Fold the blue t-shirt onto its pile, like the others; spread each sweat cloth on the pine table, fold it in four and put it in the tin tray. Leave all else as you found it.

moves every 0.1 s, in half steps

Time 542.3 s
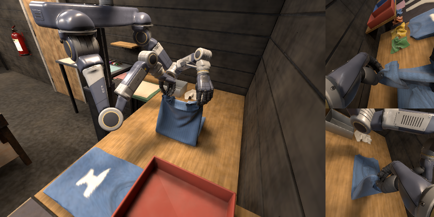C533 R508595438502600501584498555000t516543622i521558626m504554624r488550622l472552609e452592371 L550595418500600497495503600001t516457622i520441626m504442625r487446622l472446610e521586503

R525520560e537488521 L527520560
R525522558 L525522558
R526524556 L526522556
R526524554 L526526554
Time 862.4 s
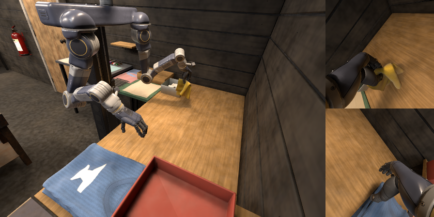C533 R470620383500600500600500497080t515499624i521594625m504594625r487595622l473592608e387602420 L547612519494600496434493425005t511460622i521441625m504439625r488444622l472444609e474606523

L500496541501464496500
L500496541500462498500
L500496541500464498500
L499496538500466498500e515498495
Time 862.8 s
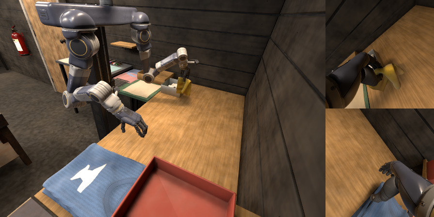C533 R470620383500600500600500497080t515499624i521594625m504594625r487595622l473592608e387602420 L548612528498600495457494410005t511460622i521441625m504439625r488444622l472444609e477605525

L499494535500468498500e514502468
L497496534502468500500e517502452
L495498538502466500500e518500450
L494496540500464500500e523498454
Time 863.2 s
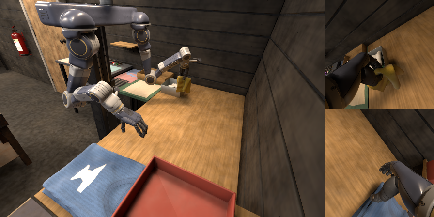C533 R470620383500600500600500497080t515499624i521594625m504594625r487595622l473592608e387601420 L548611536499600495481495402005t510460622i521441625m504439625r488444622l472444609e481606516

L496496542500464500500e528494459
L496498542500464500500r500502500e530492463
L494498542500462500500t507485495e530490469
L492498541500462500500e533488476
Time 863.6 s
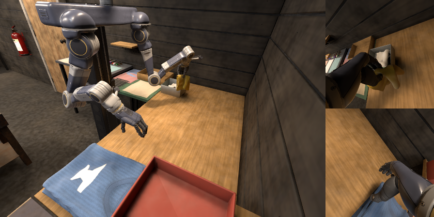C533 R470620383500600500600500497080t515499624i521594625m504594625r487595622l473592608e387601420 L547610545501600494509494401005t510460622i521442625m504439625r487444622l472444609e488604508

L492496541500464500500e534486480
L492496541500464500500m500506498e536484483
L492496541500462498500e537484487
L492498541500462498500e538482491
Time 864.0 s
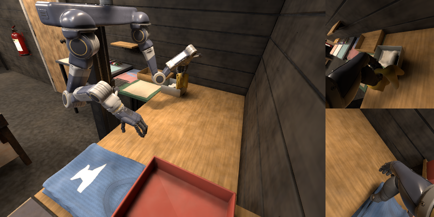C533 R470620383500600500600500497080t515499624i521594625m504594625r487595622l473592608e387601420 L546610554503600494537493407005t509460622i521442625m504439625r487444622l472444609e496600504

L492498541500464500500e540480496
L490496541500464500500i500510497e539478499
L490496541500462500500e538478503
L490498541500462500500e540474502
